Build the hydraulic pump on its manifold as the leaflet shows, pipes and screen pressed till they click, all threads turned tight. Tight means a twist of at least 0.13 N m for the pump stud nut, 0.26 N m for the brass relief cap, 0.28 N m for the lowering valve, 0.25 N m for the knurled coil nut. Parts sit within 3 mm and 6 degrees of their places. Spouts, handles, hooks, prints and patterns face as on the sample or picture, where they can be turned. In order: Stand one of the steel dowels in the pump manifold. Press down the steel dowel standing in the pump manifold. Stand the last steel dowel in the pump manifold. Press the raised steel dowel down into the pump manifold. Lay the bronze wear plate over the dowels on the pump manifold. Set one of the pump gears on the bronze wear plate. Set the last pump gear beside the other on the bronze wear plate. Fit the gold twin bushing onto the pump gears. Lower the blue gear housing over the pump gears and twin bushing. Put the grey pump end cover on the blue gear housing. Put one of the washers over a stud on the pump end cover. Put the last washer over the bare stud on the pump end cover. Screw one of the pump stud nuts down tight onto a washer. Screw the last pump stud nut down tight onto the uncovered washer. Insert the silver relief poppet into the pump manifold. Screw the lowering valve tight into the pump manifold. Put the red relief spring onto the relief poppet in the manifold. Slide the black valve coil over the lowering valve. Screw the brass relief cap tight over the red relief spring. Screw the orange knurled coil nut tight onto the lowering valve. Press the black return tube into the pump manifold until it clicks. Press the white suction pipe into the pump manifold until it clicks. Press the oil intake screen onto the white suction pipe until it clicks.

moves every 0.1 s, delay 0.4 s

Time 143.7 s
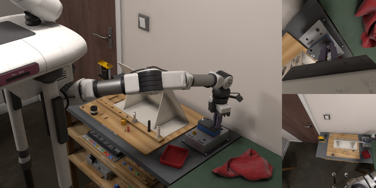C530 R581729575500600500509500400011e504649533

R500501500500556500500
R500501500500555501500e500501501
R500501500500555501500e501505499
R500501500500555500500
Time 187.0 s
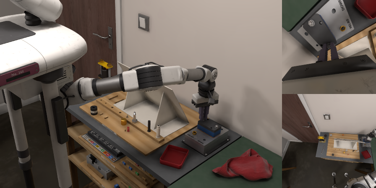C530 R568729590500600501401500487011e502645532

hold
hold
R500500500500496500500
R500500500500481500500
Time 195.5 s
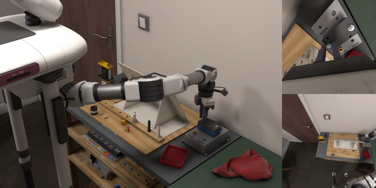C530 R568729591500600500541500409021e504656528

R500500500500445500500
R500500500500445500500
R500500501501445500500
R500500500501445500500
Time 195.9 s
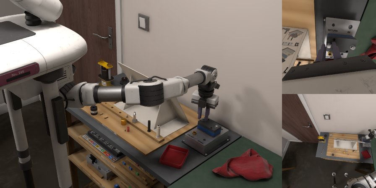C530 R568729591500600500595500469021e504659527

R500500499500445500500
R500500500500445500500
R500500500500446500500
R500500500500450500500
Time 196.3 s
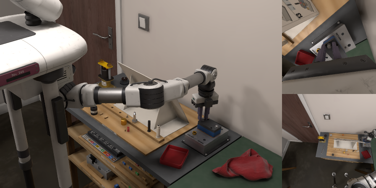C530 R568729591500600501587500550021e504661526

R500500500500458500479
R500500500500475500500
hold
hold
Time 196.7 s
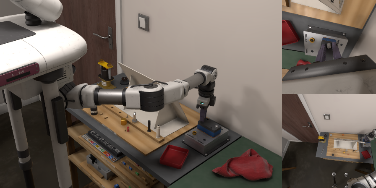C530 R568729590500600500523500597021e505663526

R500500500500500500500
hold
hold
hold
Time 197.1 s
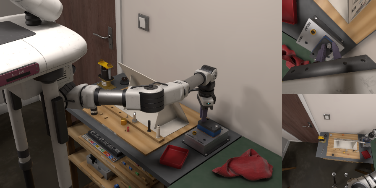C530 R568729590500600500492500600016e505663526

hold
R500500500500509500500
R500500500500520500500
R500500500500535500500
R500500500500548500500
R500500500500553500500
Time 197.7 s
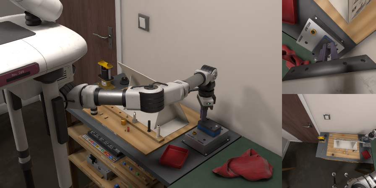C530 R568729590500600500494500600011e505663526

R500500500500554500500
R500500500500554500500
R500500500500554500500
R500500500499554500500
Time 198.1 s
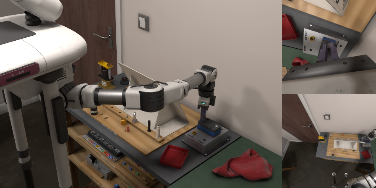C530 R568729591500600500550500587011e504662526

R500500500499554500500
R500500499500554500500
R499500499500554500500
R499500499500554501500
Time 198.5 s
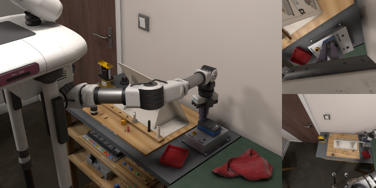C530 R568729591500600501597500523011e504660527

R499500500500554501500
R499501500499554501500
R499501500499554501500
R499501500500554501500
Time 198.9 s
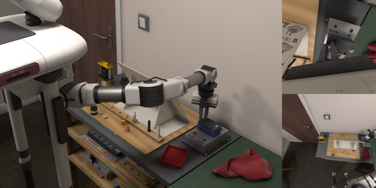C530 R568729591500600500583500445011e504658527

R499501500500554500500
R499501500500554501500e499490504
R499501500500554501500
R499501500499554501500
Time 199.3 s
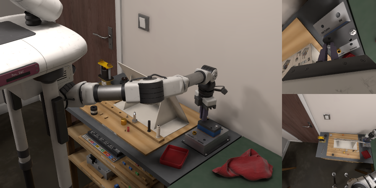C530 R568729591500600500516500401011e504655528

R499501500499554501500
R499501500500554501500
R499501500500554500500
R499501500499554500500
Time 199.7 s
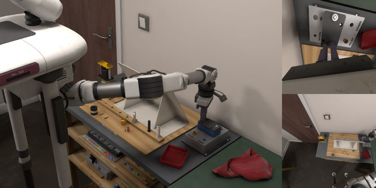C530 R568729590500600501439501421011e503651530

R499501500500552501500
R499501500500540501500
R499501500500527501510
R499501500500513501500
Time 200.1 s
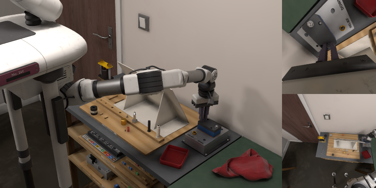C530 R568729590501600500401501490011e503647532

hold
hold
R499501500500496500500
R500501500500482500500
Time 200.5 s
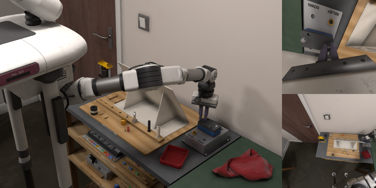C530 R568729590500600501409500542011e502645533

R501499501500465500500
R501499500500454500500
R500500499500448500500
R500500500500445500500
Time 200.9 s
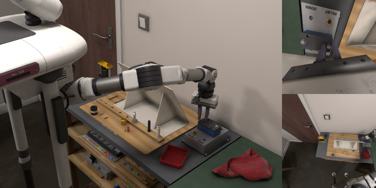C530 R568730590500600500407500538021e503645532

R500500500500445500500
R500500500500445500500
R500500500501445500500
R500500500501445500500
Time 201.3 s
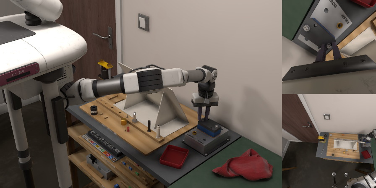C530 R568730590500600500405500468021e503649531

R500500500500445499500
R500500501500445499500
R500500500500445500500
R500500500500445500500
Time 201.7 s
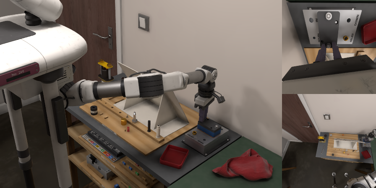C530 R568729590500600500460500409021e504653529

R501500500500444500500
R500500500501444500500
R500500500501445500500
R500500500500445500500
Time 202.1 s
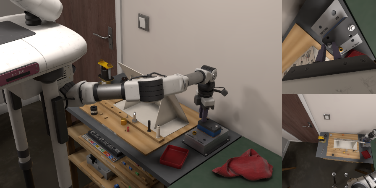C530 R568729591500600500541500409021e504656528

R500500500500445500500
R500500501500445500500
R500500500500445500500
R500500500500445500500
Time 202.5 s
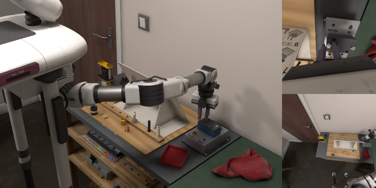C530 R568729590500600501595500469021e504658527

R500500500500445500500
R500500500501445500500
R500500500501446500500
R500500500500450500500
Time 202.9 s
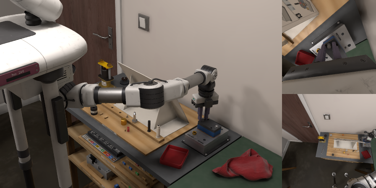C530 R568730590500600500587500550021e504661527

R500500500500458499479
R500500500500475500500
R500500499500491500500
R500500500
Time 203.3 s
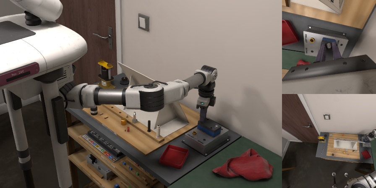C530 R568729591500600501523500597021e505663526

hold
hold
hold
hold
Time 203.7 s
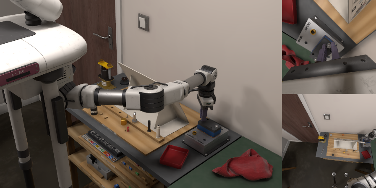C530 R568729590500600501492499600012e505663526

R500500500500509500500
R500500500500521500500
R500500500500535500500
R500501500500547500500
R500501500500553500500
R500501500500554501500
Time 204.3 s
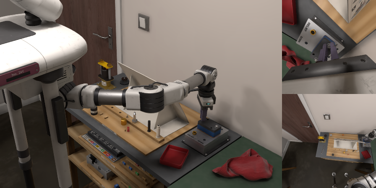C530 R568729590500600500502500600011e504663526

R500501500500554501500
R500501500500554500500
R500501500499554500500
R500501500499554501500
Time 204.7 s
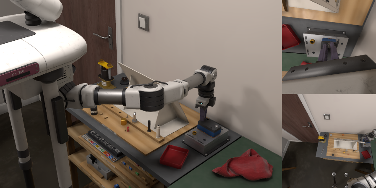C530 R568729591500600500567499575011e504661526

R500501500500554501500
R499501500500554500500
R499501500500554500500
R499501500500554501500
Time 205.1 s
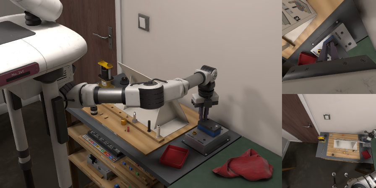C530 R568729591500600500600500503011e504659527

R499501500500554501500
R499501500499554501500
R499501500499554501500
R499501500500554501500
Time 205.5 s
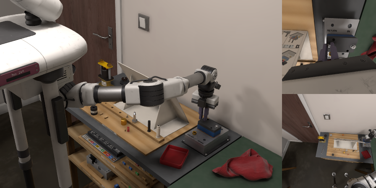C530 R568729591500600501570500429011e504657527

R499501500500554500500
R499501500500554500500
R499501500500554501500
R499501500500554501500
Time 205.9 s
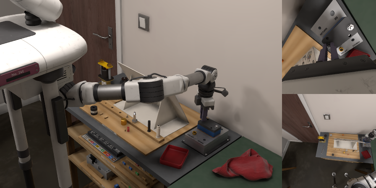C530 R568729590500600500496500400011e504654528

R499501500499554501500
R499501500499554501500
R499501500500554501500
R499501500500552501500
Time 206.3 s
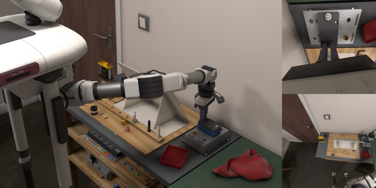C530 R568729590500600501424501435011e503651529

R499501500500540501500
R499501500500527500510
R499501500500514500500
hold
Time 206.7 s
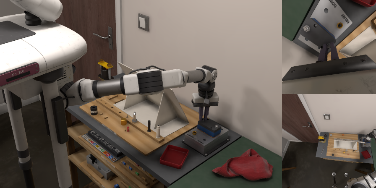C530 R568729590500600500400500510011e503647532

R499501500500499501500
R501500500500497501500
R501500500500487500500
R500500500500475500500
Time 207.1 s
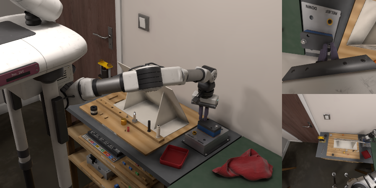C530 R568730590501600500410500544016e503646532

R500499500500462500500
R500500500500451500500
R500500500500446499500
R500500500501445500500
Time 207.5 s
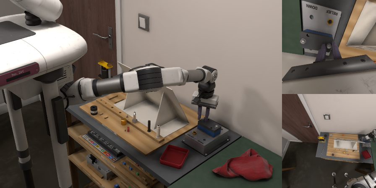C530 R568730590500600500405500530021e503647532

R500500500500445500500
R500500500500445500500
R500500501501444500500
R500500500501445500500
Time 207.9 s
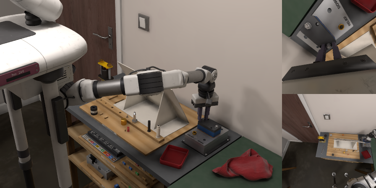C530 R568730590500600500409500459021e503651530

R500500500500445499500
R500500500500445499500
R500500500500445500500
R501500500500445500500
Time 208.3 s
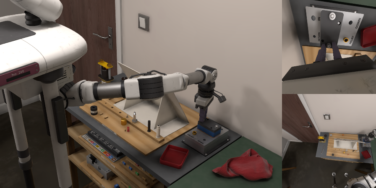C530 R568730591499600501470500405021e504654528

R500500500500445500500
R500500500500445500500
R500500501501445500500
R500500500501445500500
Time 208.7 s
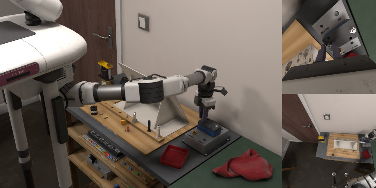C530 R568730590500600500550500413021e504657528

R500500500500444500500
R500500500500446500500
R500500500500456500500
R500500500500469500479
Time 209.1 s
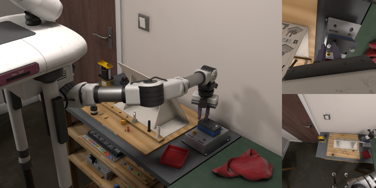C530 R568730590500600500598500478021e504659527

R500500500500483500500
hold
hold
R500500500500500500500
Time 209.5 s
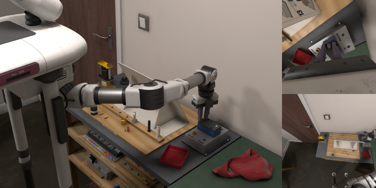C530 R568730590500600500588500548021e504661527

hold
hold
hold
hold
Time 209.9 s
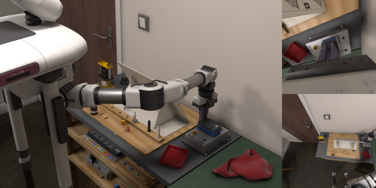C530 R568730590500600500582500557011e505661527

R500500500500516500500
R500500500500533500500
R500500500500545500500
R500500500500551500500
R500500500500554500500
R499501500500555500500
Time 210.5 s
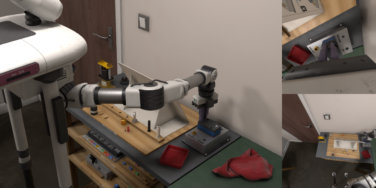C530 R568730591500600500594500535011e504661527

R499501500500555500500
R499501500500554501500
R499501500499548501500
R499501500499541501500
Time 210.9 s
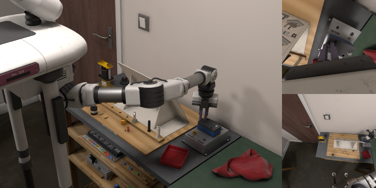C530 R568730591500600500590500457011e504659527

R499501500500535500500
R499501500500530500500
R499501500500528501500
R499501500500528501500
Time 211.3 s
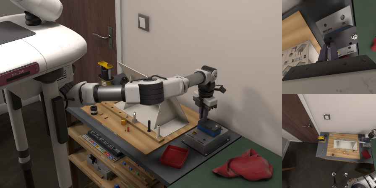C530 R568730591500600500539500408011e504656528

R499501500500529501500
R499501500500529500500
R499501500500529500500
R499501500500528501500
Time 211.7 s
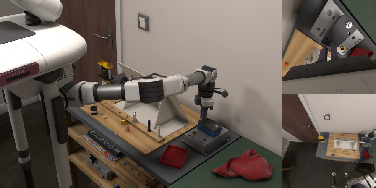C530 R568730590500600500496501400011e504655528

R500500500500498500500
hold
hold
hold
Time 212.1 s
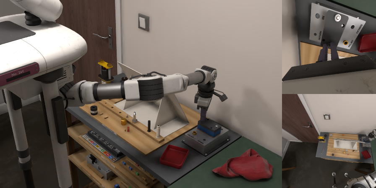C530 R568730591500600501456501410012e504653528

R500500500500499500500
hold
R500500500500503500500
R500500500500508500500
R500500500500507500500
R501500500500504500500
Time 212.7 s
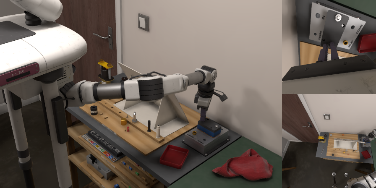C530 R568730591501600500466501406011e504654528

hold
hold
R500500500500501500510
hold
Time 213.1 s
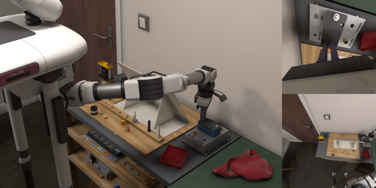C530 R568730591501600500460501408012e504653528

hold
hold
hold
hold
R500493499
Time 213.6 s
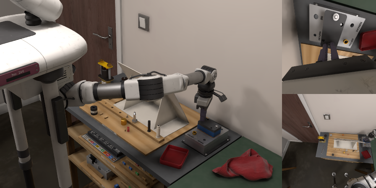C530 R568730591500600500459501409021e504653528

R498485498500500500496
R492473494
R485463490500499500500
R479457487500498500500
R474455487500498500500e484477475
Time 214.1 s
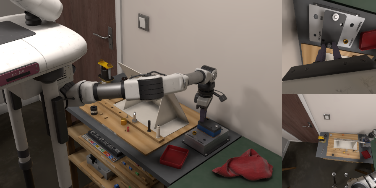C530 R568728590501600500459501409022e503652528

R470455489500498501500e486491472
R467457491500497501500e488497474
R463461495e489500476
R459464500500498500500e488495481
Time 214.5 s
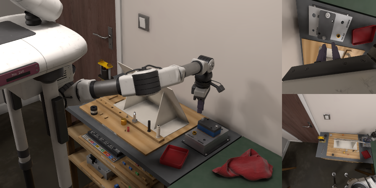C530 R561711586501600501460501408018e497641519

R454472508500498501500e489490488
R451481515500498501500e496500493
R451491522500497501500e502504500
R452499525e502499504
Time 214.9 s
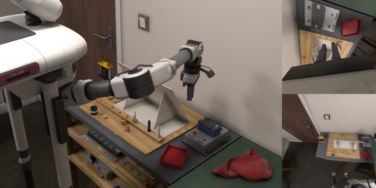C530 R546693583501600501463501407018e491639508

R452505529500498501500e504495511
R453509531500498501500e508499516
R456513532500498501500e515512519
R458516532500498501500e517515524
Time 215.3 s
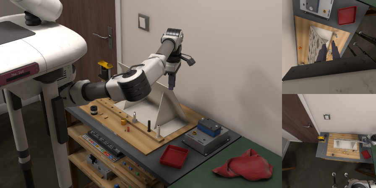C530 R525686590501600501467501406018e490638507

R459518532500497501500e515509528
R459520532
R460523530501498500500
R463527527500498500500
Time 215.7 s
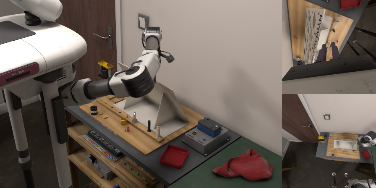C530 R505690604501600501469501405018e496640516

R472535520500498501500
R481543513501498500500
R489549505501498500500
R495552501500498501500e509527508
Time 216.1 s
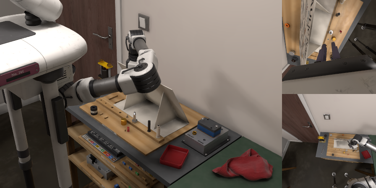C530 R487700618501600501473501404018e500641530

R499551500e508528506
R500546500501499500500e506525504
R500533500
R500519500
